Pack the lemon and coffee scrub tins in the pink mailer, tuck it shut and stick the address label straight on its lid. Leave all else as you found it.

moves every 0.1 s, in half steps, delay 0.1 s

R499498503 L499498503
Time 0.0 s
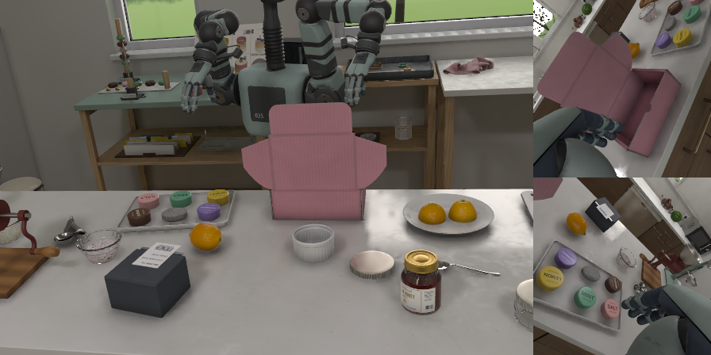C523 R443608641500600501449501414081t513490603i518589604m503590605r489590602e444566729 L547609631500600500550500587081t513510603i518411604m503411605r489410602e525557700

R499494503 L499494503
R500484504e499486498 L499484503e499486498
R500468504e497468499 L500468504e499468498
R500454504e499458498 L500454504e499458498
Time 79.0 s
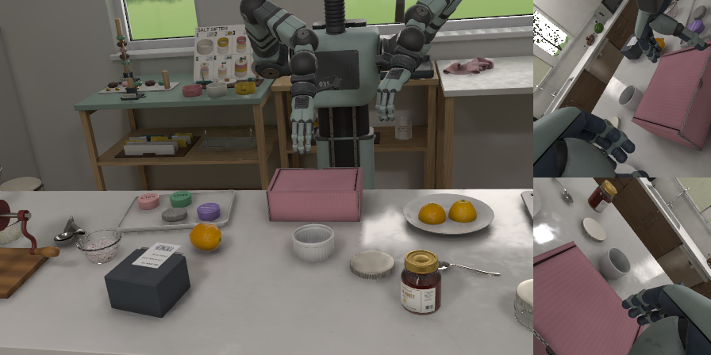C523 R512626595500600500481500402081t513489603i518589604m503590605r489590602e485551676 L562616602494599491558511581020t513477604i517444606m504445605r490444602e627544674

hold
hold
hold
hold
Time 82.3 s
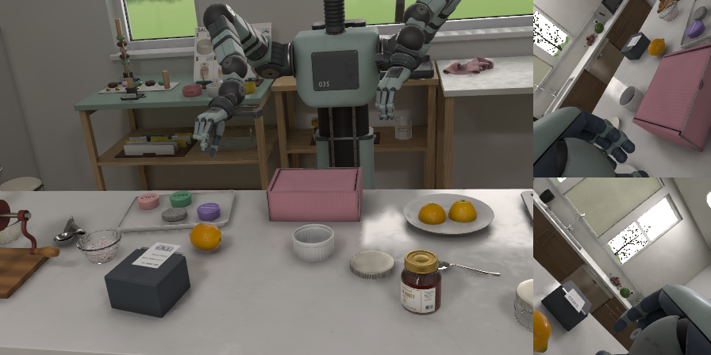C523 R451619577478582447469443424014t513521604i513558605m505536562r492534555e458557682 L562615602494599491558510581020t513477604i517444606m504445605r490444602e627544674

hold
hold
hold
R502500499
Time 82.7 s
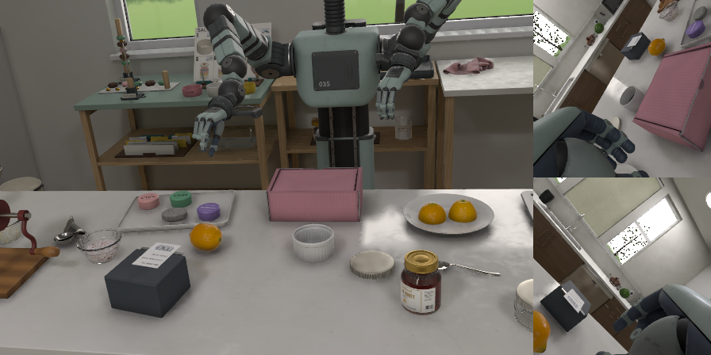C523 R451618577478582447469443424015t513520604i513559605m505536562r492534555e458557682 L562615602494599491558511581020t513477604i517444606m504445605r490444602e627544674

hold
R503498501
hold
hold
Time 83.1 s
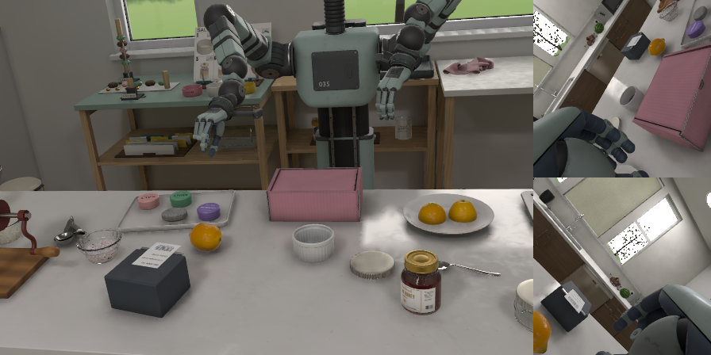C523 R452619577478582447469443424015t513520604i513559605m505536562r492534555e458557681 L562615602494599491558511581020t513477604i517444606m504445605r490444602e627544674

hold
B504500500
B512500499
B523501499
R499504494500500500500 B533501498
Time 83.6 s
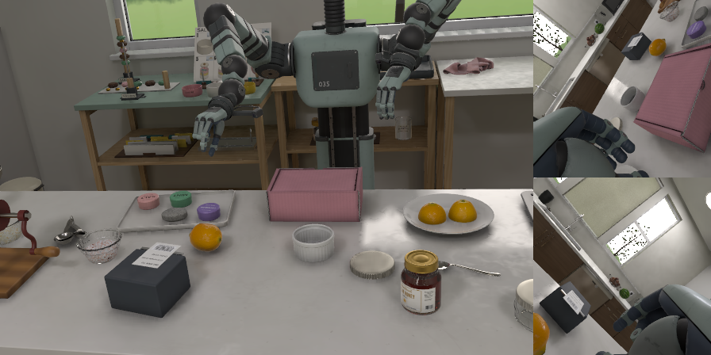C523 R451618576478582447469443424015t513520604i513559605m505536562r492534555e458557679 L562615601494599491558511581020t513477604i517444606m504445605r490444602e626544672

B541501497
B546500497
R499500503 B548500497
B546501497
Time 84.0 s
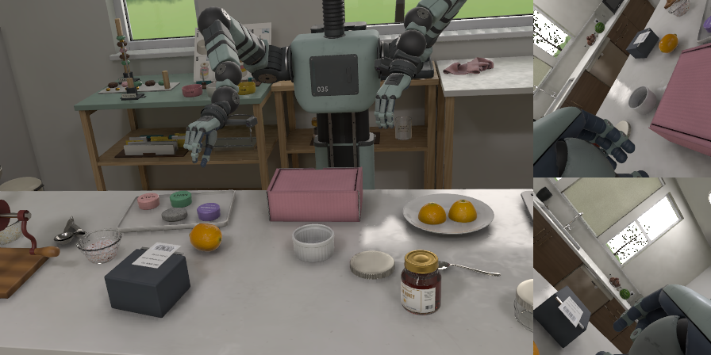C523 R447619559477582447468443424015t513520604i513559605m505536562r492534555e455557663 L558615583494599492559510580020t513477604i517444606m504445605r490444602e623544655

B542501497
B536501497
B527500498
B517500499
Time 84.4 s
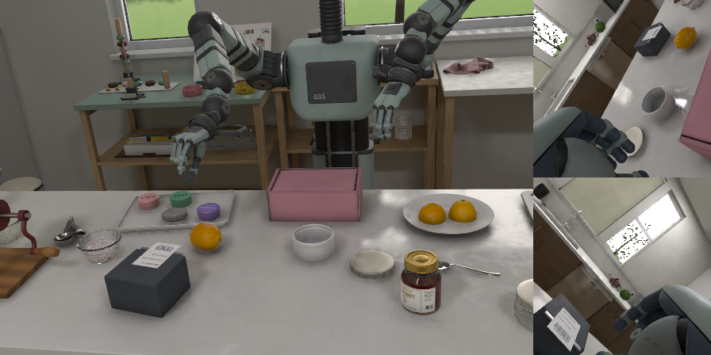C523 R443619542477582448467443425015t513520604i513559605m505536562r492534555e451557647 L553615565494599492559510580020t513477604i517444606m504445605r490444602e619544636

hold
hold
hold
hold
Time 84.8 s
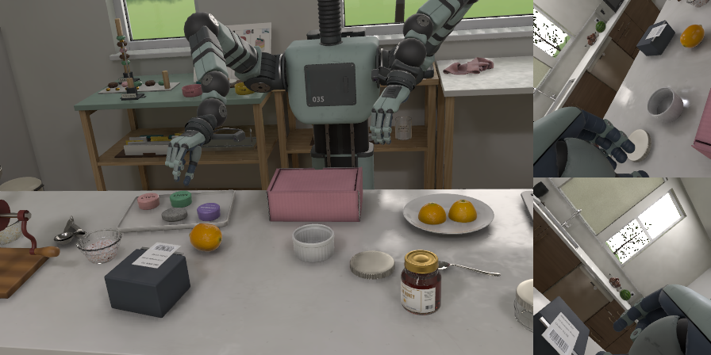C523 R441619538477582447467443425015t513520604i513559605m505536562r492534555e450556643 L552615561494599492559510580020t513477604i517444606m504445605r490444602e619544632

hold
hold
hold
hold
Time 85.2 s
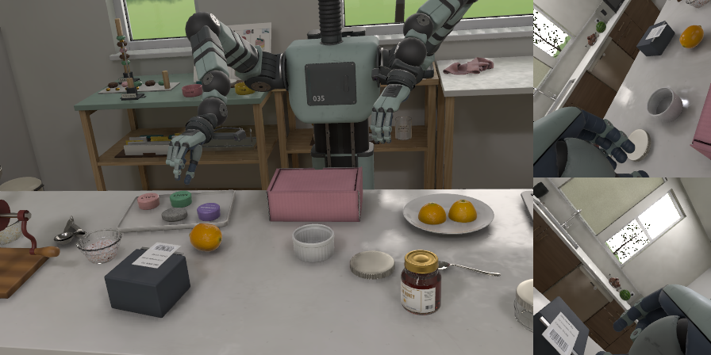C523 R442619538477582448467443425015t513520604i513559605m505536562r492534555e450557642 L552615561494599492559510580020t513477604i517444606m504445605r490444602e618544632

hold
hold
R496530484494500502500
R490562467489500505500
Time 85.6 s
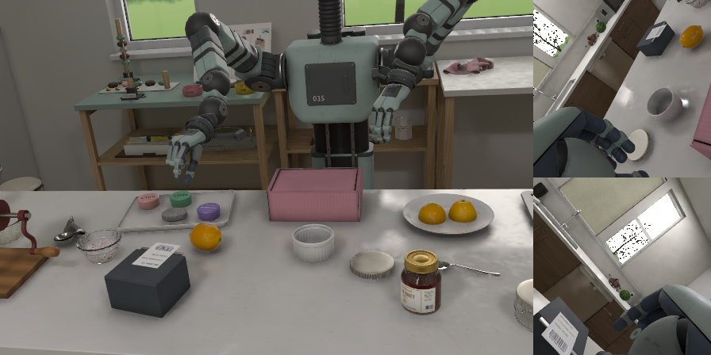C523 R442618538477582447467443425015t513520604i513559605m505536562r492534555e450557643 L552615562494599491559511580020t513477604i517444606m504445605r490444602e618544632

R487578460485498506500r500500501
R487574460483498507500
R486574462485500506500
R490566467485500506500
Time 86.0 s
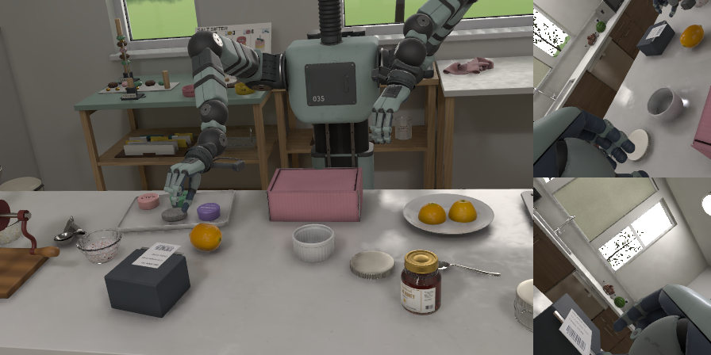C523 R439633530474576440470434431015t513520604i513559605m505536562r492534556e451570633 L552615561494599492559510580020t513477604i517444606m504445605r490444602e618544632

R494540481
hold
R499498503
hold
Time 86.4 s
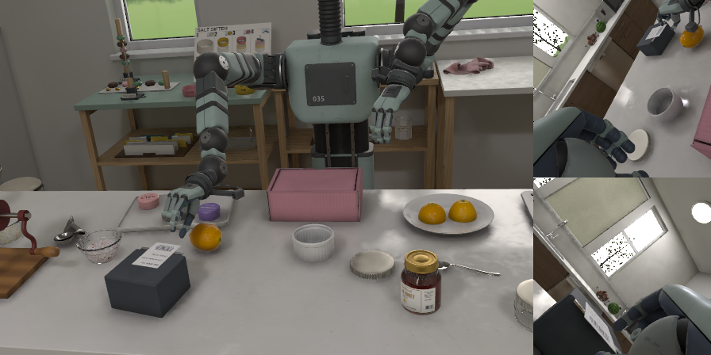C523 R438643524472571435472429435015t513520604i513559605m505536562r492534556e454580627 L552615561494599492559510580020t513477604i517444606m504445605r490444602e618544632

hold
hold
hold
R499498503
